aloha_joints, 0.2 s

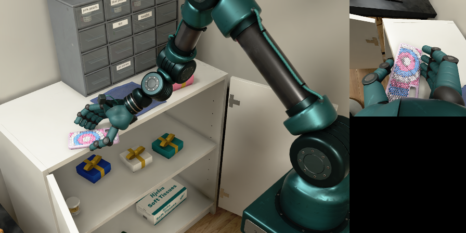R joints 89 45 118 -45 -17 12, 255 -598 826, 68 -46 -57, -33 -89 32, 64, tips 0 -44 144, 35 39 147, 12 39 147, -12 39 147, -35 41 147. Camera 729 241 1542, -57 -58 -57, -72 70 0
[1.554, 0.794, 2.061, -0.779, -0.295, 0.202, 0.51, 0.000, -0.044, 0.144, 0.035, 0.039, 0.147, 0.012, 0.039, 0.147, -0.012, 0.039, 0.147, -0.035, 0.041, 0.147]

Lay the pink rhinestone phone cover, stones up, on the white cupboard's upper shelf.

[1.555, 0.794, 2.060, -0.780, -0.292, 0.205, 0.46, 0.000, -0.037, 0.144, 0.035, 0.036, 0.147, 0.012, 0.036, 0.147, -0.012, 0.036, 0.147, -0.035, 0.037, 0.147]
